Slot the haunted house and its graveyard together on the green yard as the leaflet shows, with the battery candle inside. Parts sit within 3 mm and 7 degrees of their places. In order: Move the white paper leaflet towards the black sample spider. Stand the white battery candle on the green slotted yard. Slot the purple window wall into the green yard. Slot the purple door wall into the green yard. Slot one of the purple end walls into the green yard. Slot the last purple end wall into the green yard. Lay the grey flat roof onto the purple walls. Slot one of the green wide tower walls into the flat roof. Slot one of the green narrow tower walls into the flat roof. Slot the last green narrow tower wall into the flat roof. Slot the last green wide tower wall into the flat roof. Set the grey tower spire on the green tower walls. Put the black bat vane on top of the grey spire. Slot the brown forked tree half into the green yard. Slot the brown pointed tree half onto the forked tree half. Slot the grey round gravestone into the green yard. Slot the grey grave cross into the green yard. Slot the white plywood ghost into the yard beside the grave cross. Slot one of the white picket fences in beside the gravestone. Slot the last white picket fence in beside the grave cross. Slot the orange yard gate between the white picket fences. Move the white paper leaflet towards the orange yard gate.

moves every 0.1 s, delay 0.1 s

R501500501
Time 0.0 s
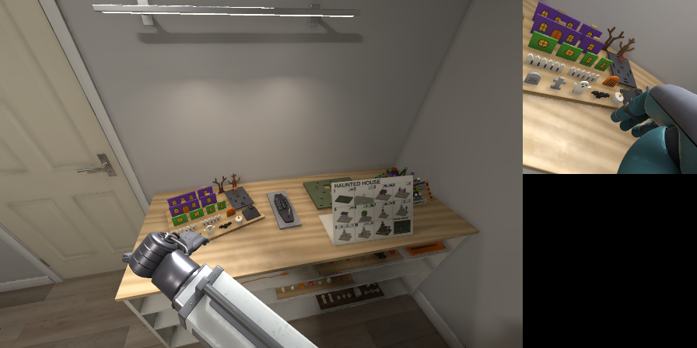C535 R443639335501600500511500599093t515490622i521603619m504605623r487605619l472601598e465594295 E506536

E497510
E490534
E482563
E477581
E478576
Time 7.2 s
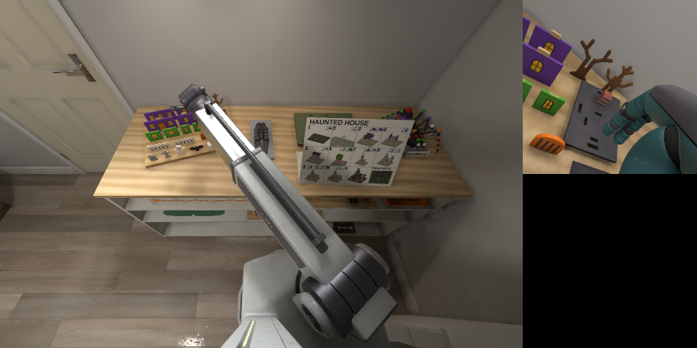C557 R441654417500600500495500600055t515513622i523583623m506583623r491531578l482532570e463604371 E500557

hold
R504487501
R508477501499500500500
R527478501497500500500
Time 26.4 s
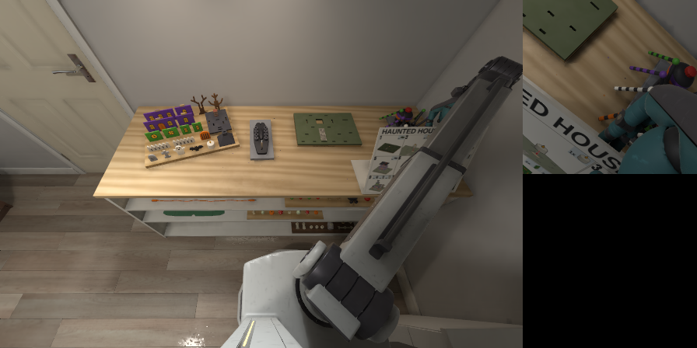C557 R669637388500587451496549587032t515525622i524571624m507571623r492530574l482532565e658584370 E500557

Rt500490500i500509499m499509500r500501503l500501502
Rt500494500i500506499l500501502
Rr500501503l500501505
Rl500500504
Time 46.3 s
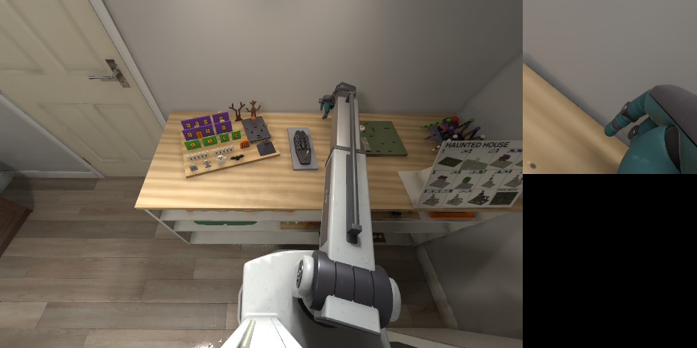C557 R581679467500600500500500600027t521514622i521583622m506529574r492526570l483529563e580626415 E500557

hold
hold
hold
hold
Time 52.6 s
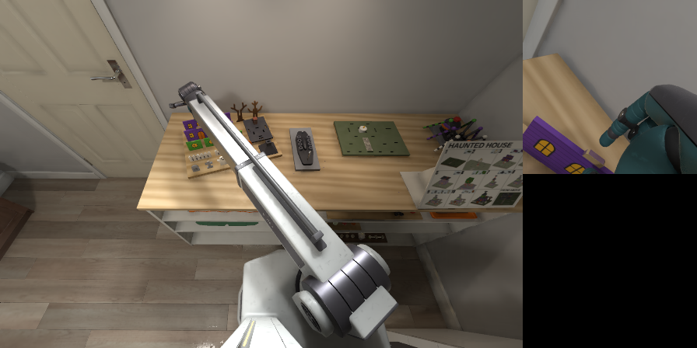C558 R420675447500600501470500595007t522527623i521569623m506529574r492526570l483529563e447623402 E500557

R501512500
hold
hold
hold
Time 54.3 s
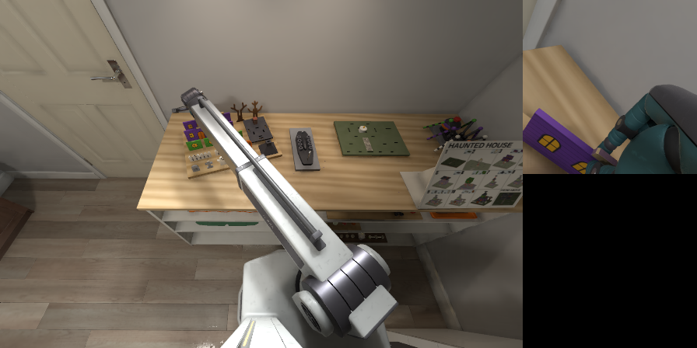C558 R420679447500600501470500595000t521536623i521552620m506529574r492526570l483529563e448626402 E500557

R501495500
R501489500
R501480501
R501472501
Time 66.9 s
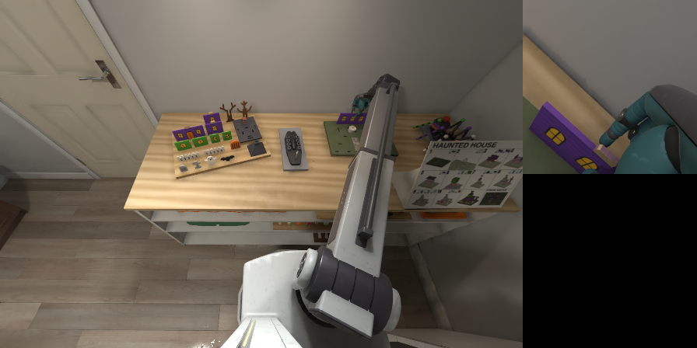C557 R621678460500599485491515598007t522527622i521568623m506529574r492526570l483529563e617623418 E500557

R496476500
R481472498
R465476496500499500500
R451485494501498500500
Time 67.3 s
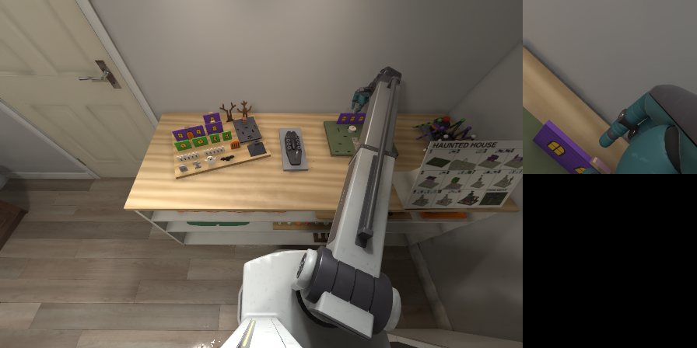C557 R613668459500599485490515598007t522527622i521568623m506529574r492526570l483529563e610614416 E500557

R446494493
R442500493501498500500
R442500493501498500500
R442500493501498501500
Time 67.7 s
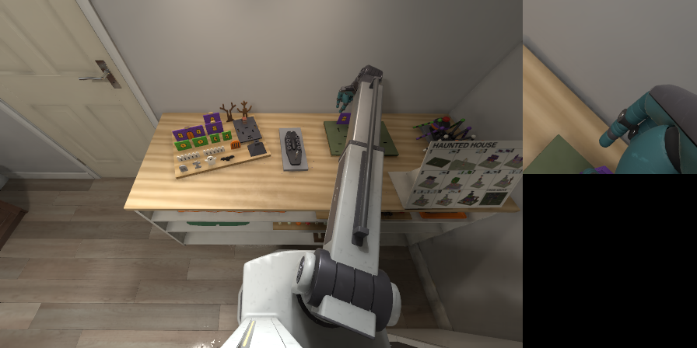C557 R590667456501599487488513598007t522527622i521568623m506529574r492526570l483529563e590613412 E500557

R442500493501499501500
R443500493501498501500
R442500493
R442500493501498500500
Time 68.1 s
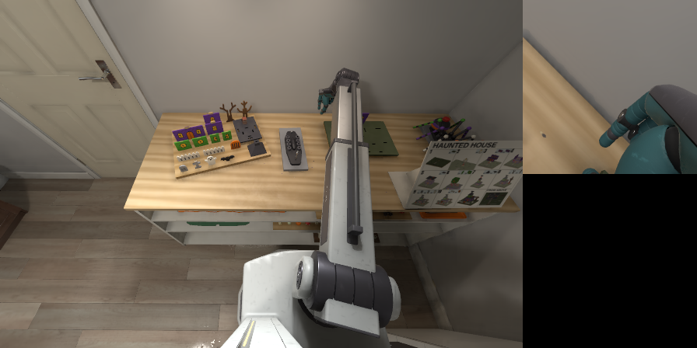C557 R566667453501599488485512598007t522527622i521568623m506529574r492526570l483529563e570613407 E500557

R443500493
R443500493501498501500
R443500493501498501500
R443500493501498501500
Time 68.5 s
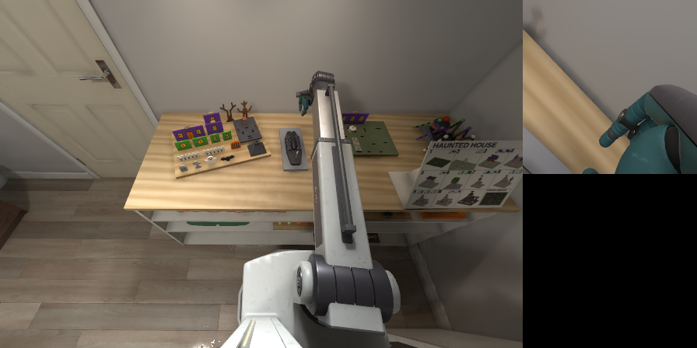C557 R542667449502600490483510598007t522527622i521568623m506529574r492526570l483529563e550614403 E500557

R442500493501498501500
R442500493501498501500
R442500493
R443500493501499501500
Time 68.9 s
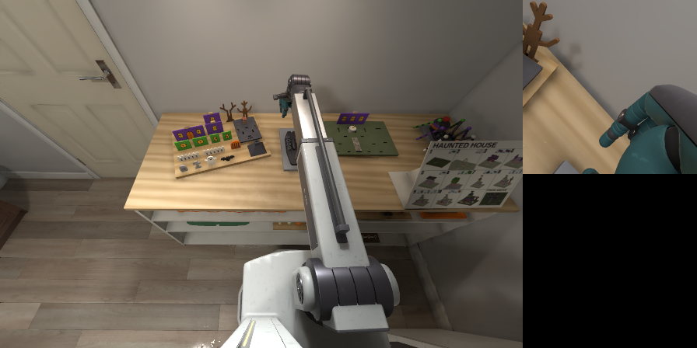C557 R518667446502600492481509598007t522527622i521568623m506529574r492526570l483529563e530614400 E500557

R443500493502498501500
R444500493
R443499493501498501500
R443499493501498501500
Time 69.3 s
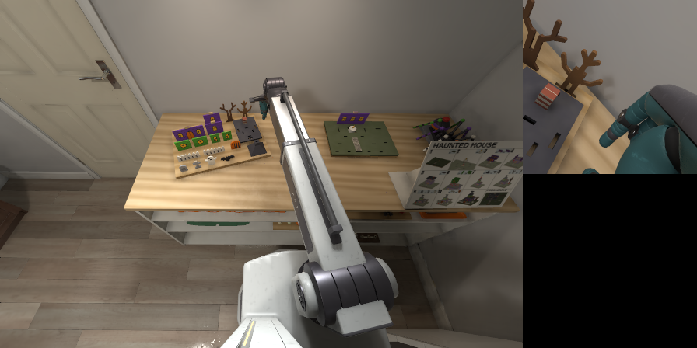C557 R494667443501600494478507597007t522527622i521568623m506529574r492526570l483529563e510614396 E500557

R443499493501498501500
R444500493501498501500
R443500493501498501500
R443500493
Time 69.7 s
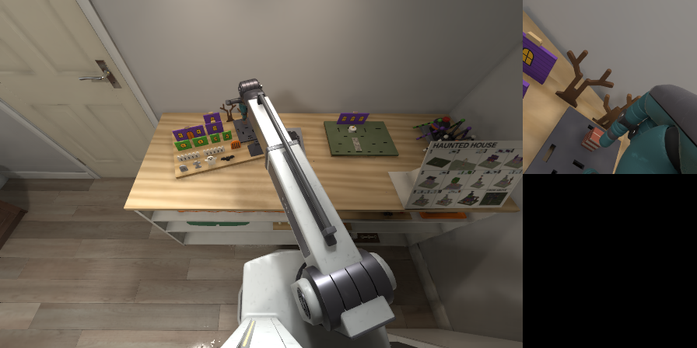C557 R470666440501600495476505597007t522527622i521568623m506529574r492526570l483529563e490614394 E500557

R443499493501498501500
R444499493502498501500
R443499493
R444499493501498501500
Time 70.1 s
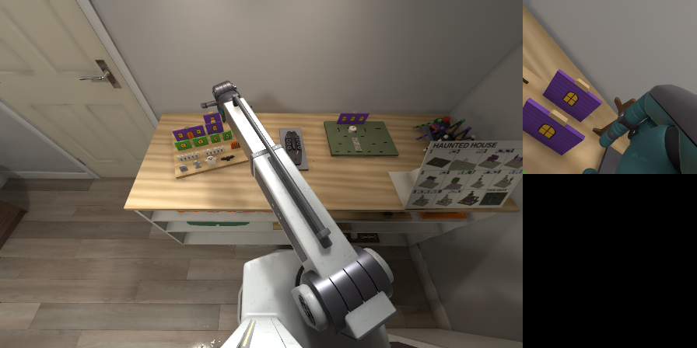C557 R446666437501600497474503596007t522527622i521568623m506529574r492526570l483529563e470615391 E500557

R443499493501498501500
R444499493501498501500
R444499493501498501500
R447499494
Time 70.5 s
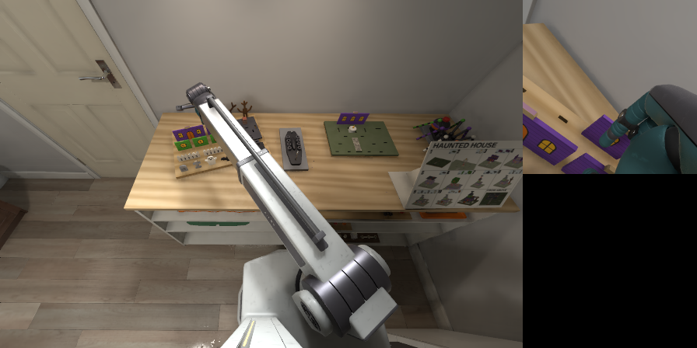C557 R423666434501600499471502596007t522527622i521568623m506529574r492526570l483529563e449615389 E500557

R452500494501499501500
R466505496501499501500
R480510497
R492511499
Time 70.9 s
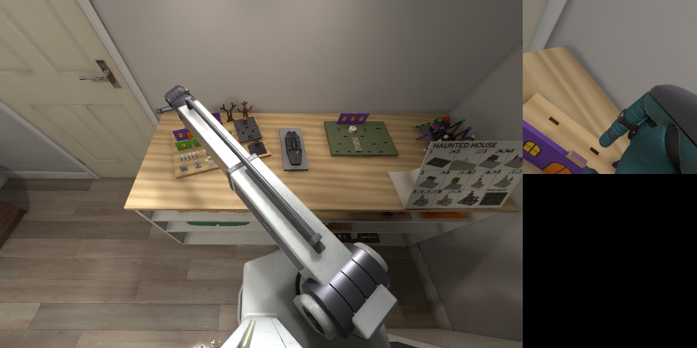C557 R407668432500600500470500595007t522527622i521568623m506529574r492526570l483529563e436617388 E500557

R498508500
R501505501
hold
hold
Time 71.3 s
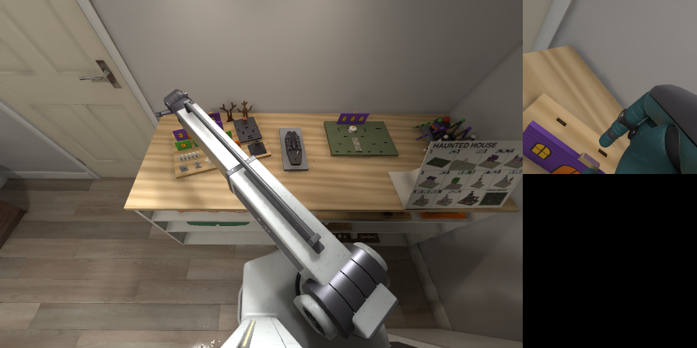C557 R406671432500600500470500595007t522527622i521568623m506529574r492526570l483529563e435619388 E500557

R501499500
hold
hold
hold
R502499501
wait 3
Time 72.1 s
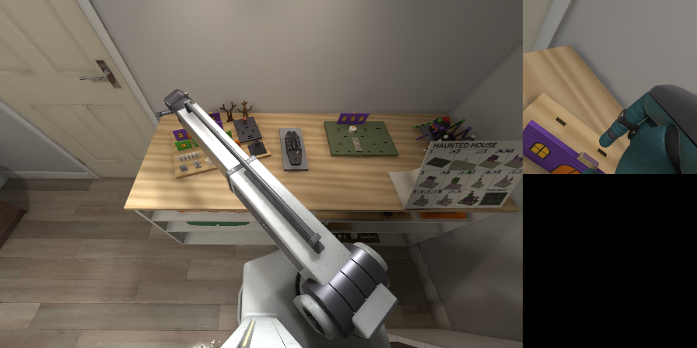C557 R407670432500600500470500595007t522527622i521568623m506529574r492526570l483529563e436619388 E500557

R500509501
R500519501501499500500
R500523501
R501519501
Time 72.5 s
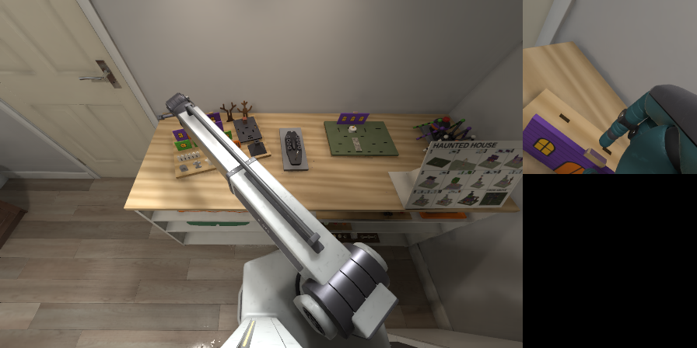C557 R406677432500600501469499595007t522527622i521568623m506529574r492526570l483529563e436624388 E500557

R501511500
hold
hold
hold
Rt499512500i501495500
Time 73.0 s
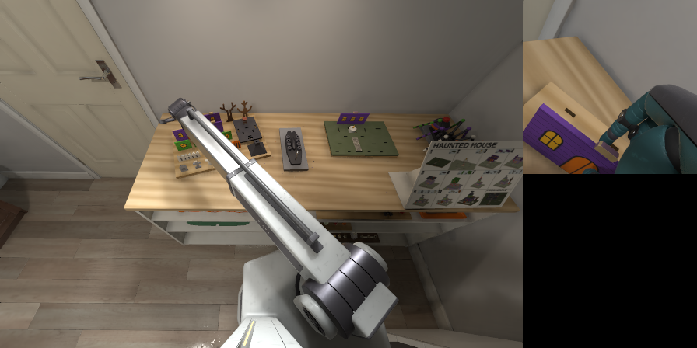C557 R406679432500600501469499595007t522527622i521568623m506529574r492526570l483529563e436627388 E500557

hold
Ri500493499
Rt500504500i499490498
Ri499490497
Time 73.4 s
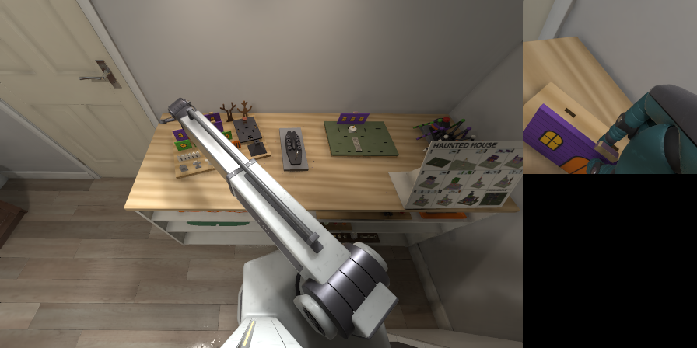C557 R406679432500600501469499595000t521538622i521560622m506529574r492526570l483529563e436627388 E500557

Ri500492498
Rt500502500i500491497
Rt500504499
Rt500506498i499491497
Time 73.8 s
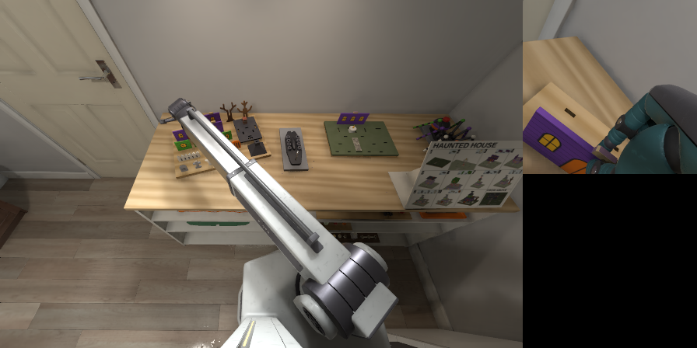C557 R406679432500600501469499595000t521536623i521554621m506529574r492526570l483529563e436627388 E500557

Rt501509497
Rt501511495i499491496
Rt502512495i499492497
hold
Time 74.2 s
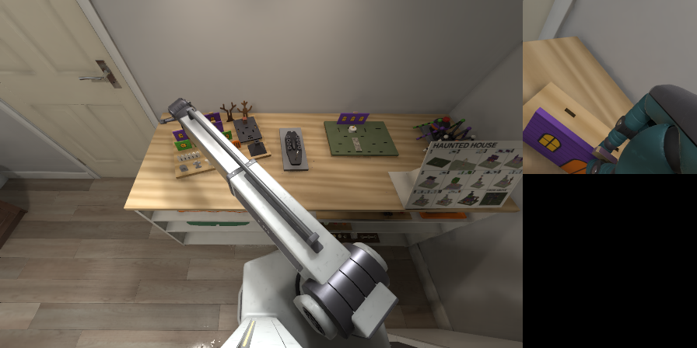C557 R406679432500600501469499595000t521538623i521554621m506529574r492526570l483529563e436627388 E500557

R501495501
R501490501
R501481500
R501472500
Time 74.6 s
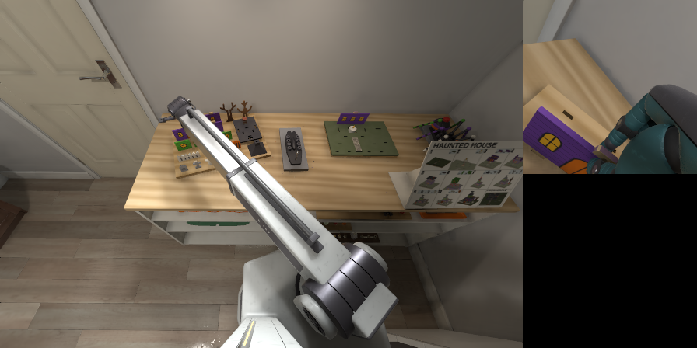C557 R406676432500600501469499595000t521538622i520554621m506529574r492526570l483529563e436623388 E500557

R501463500
R501457500
R502453500
R503453500
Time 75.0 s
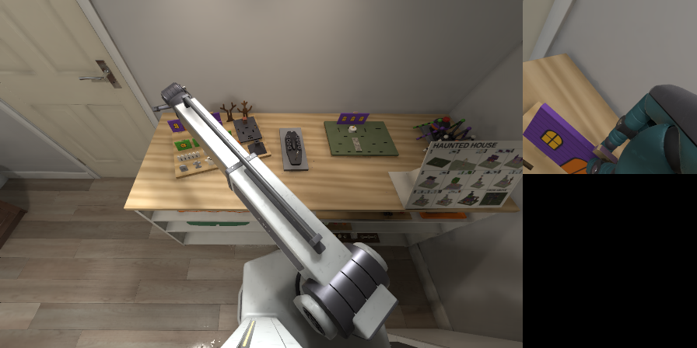C557 R407659432500600501469499595000t521538622i520554621m506529574r492526570l483529563e436609388 E500557

R509454501
R518456501499501500500
R533466501
R544478501500501500500
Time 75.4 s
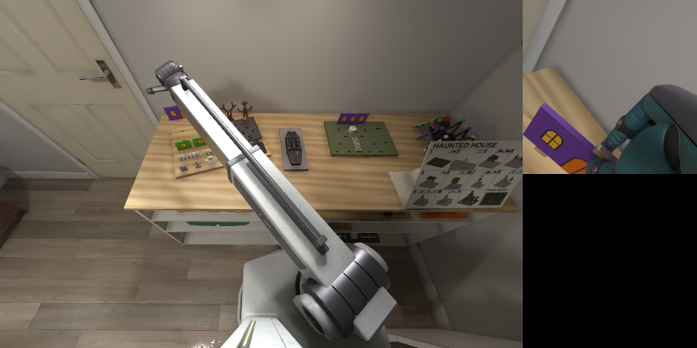C557 R414642432500600500470500595000t521538622i520554621m506529574r492526570l483529563e442594388 E500557

R553491501500502500500
R556501501
R557506502500502499500
R557508502500502499500
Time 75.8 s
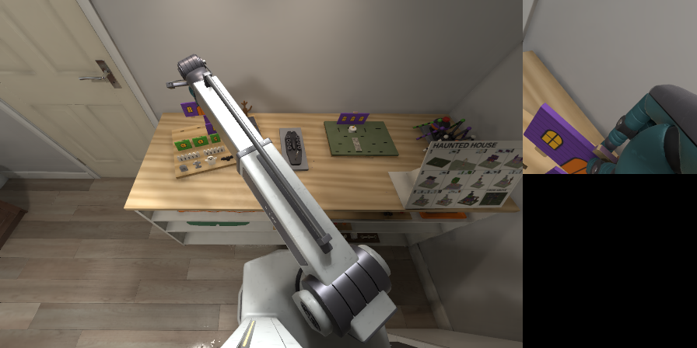C557 R436640432500600500472500596000t521538622i520554621m506529574r492526570l483529563e462593386 E500557

R557509502500502500500
R558509501500502500500
R557508501499502500500
R557508501499502499500
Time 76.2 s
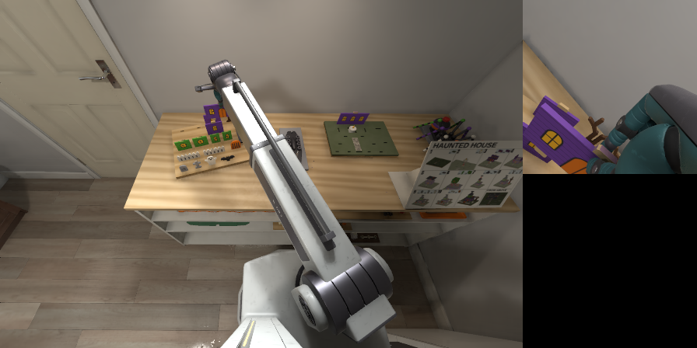C557 R459644433499600500475500597000t521538622i520554621m506529574r492526570l483529563e482596385 E500557

R558508502500502499500
R558508502500502499500
R557508502500502500500
R558508501500502500500
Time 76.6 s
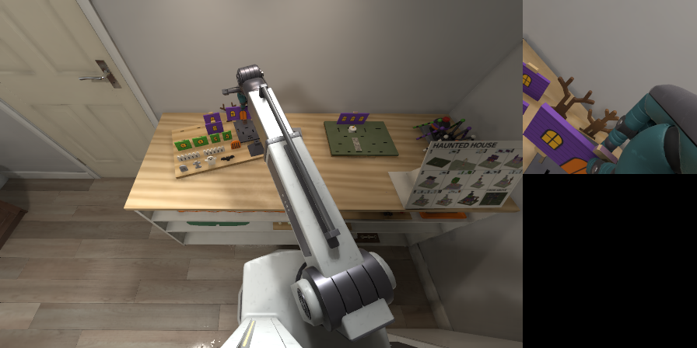C557 R483647433500600500477500597000t521538622i520554621m506529574r492526570l483529563e501600384 E500557

R558508501500502499500
R558508501500502499500
R557508502500502500500
R558509501500503500500
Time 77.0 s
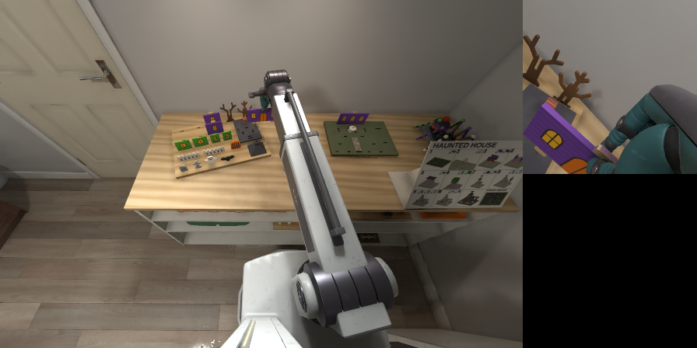C557 R506651434500600501480499598000t521538622i520554621m506529574r492526570l483529563e521603383 E500557

R558509501
R557508501499502499500
R557508502499502499500
R557508502500502500500
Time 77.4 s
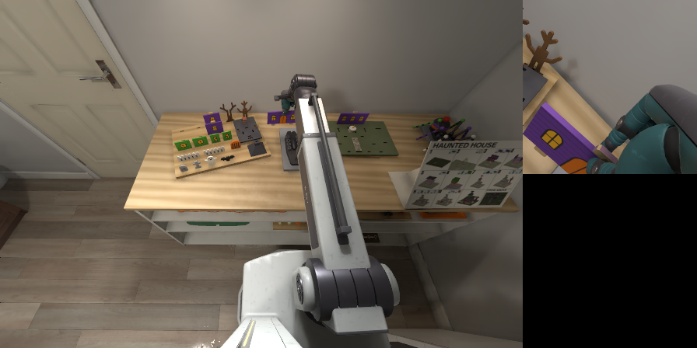C557 R530654434500600500483500599000t521538622i520554621m506529574r492526570l483529563e540606383 E500557

R558508501500502500500
R558508501500502499500
R556508501500502499500
R556508501500502499500
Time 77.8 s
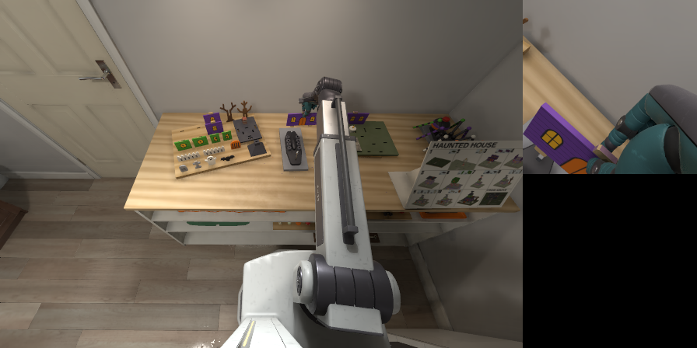C557 R553658435500600500486500599000t521538622i520554621m506529574r492526570l483529563e559609383 E500557

R557508501500503500500
R557508501
R557509501500502499500
R557509502500502499500
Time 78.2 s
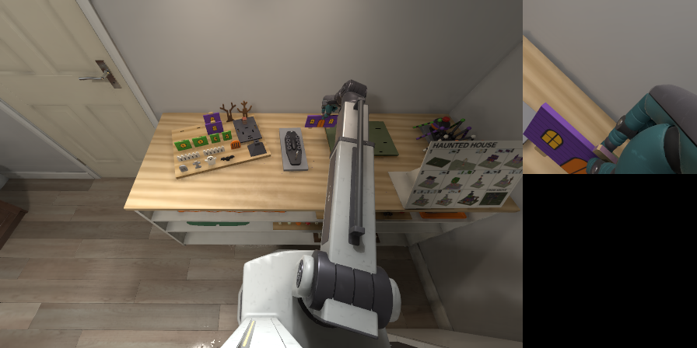C557 R577661435500600500489500599000t521538622i520554621m506529574r492526570l483529563e578612384 E500557

R557508502500502499500
R556508501500502499500
R556508501500502500500
R556508501500502500500
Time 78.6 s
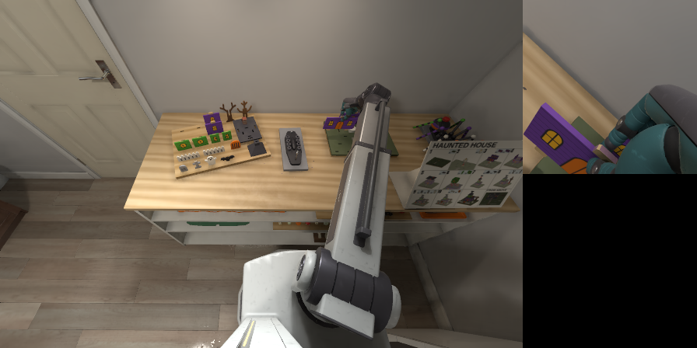C557 R600665436499600500491500600000t521538622i520554621m506529574r492526570l483529563e598614385 E500557

R553507501500502499500
R547508501500502499500
R532510501
R519512501
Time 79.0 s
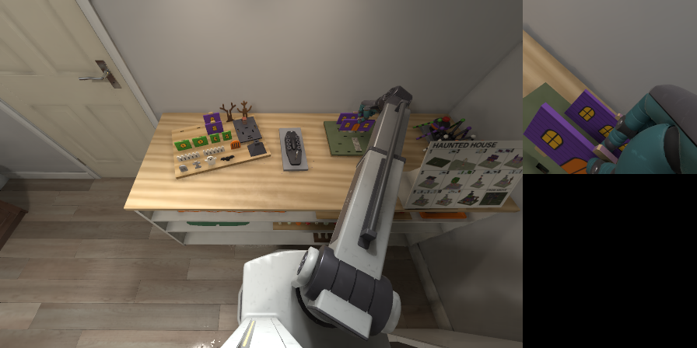C557 R619669436499600500494500600000t521538622i520554621m506529574r492526570l483529563e614617387 E500557

R508512500
R502509500
hold
R499501501
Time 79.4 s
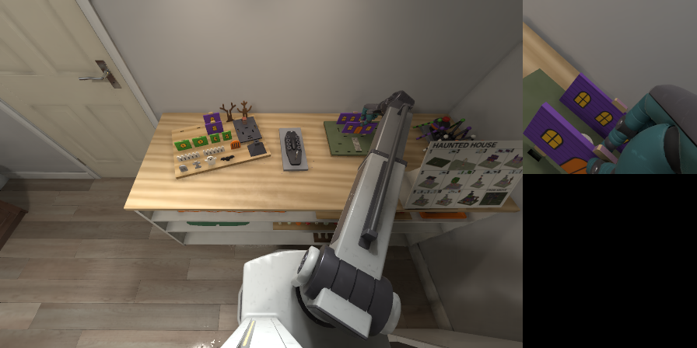C557 R621672436500600500494500600000t521538622i520554621m506529574r492526570l483529563e615621387 E500557

hold
hold
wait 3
R499500500
hold
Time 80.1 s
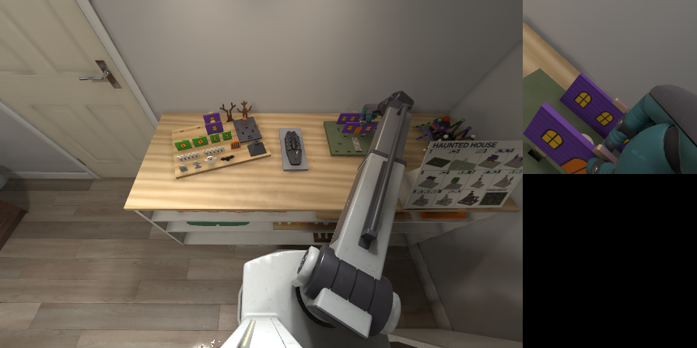C557 R621672436500600500494500600000t521538622i520554621m506529574r492526570l483529563e615621387 E500557

hold
R500500501
hold
R500501501499500500500
R500503501498499500500
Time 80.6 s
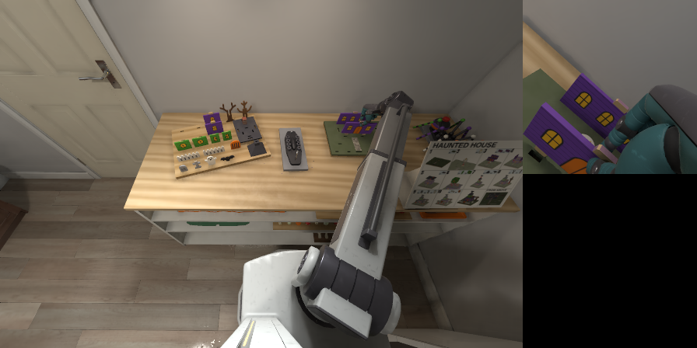C557 R621673436500600500494500600000t521538622i520554621m506529574r492526570l483529563e615621387 E500557

R499504502497498500500
R499504502497498500500
R500504501497498500500
R500503501
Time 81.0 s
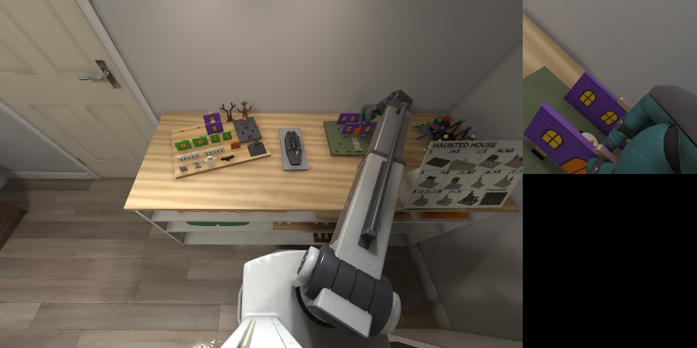C557 R621674436500600496491504600000t521538622i520554621m506529574r492526570l483529563e616621389 E500557

R500504501
R500506500
R500508500
R500508500
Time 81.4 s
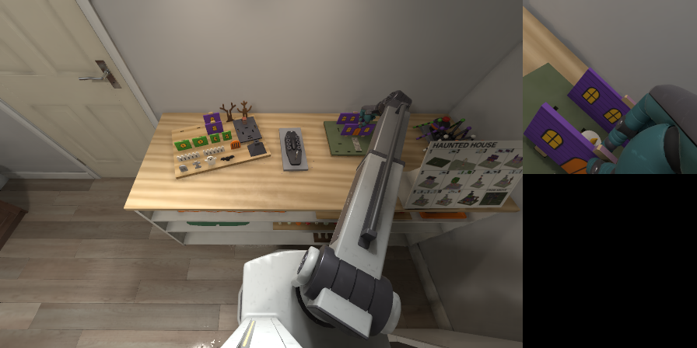C557 R621676436500600495491505599000t521538622i520554621m506529574r492526570l483529563e616623390 E500557

R500507501
hold
hold
hold
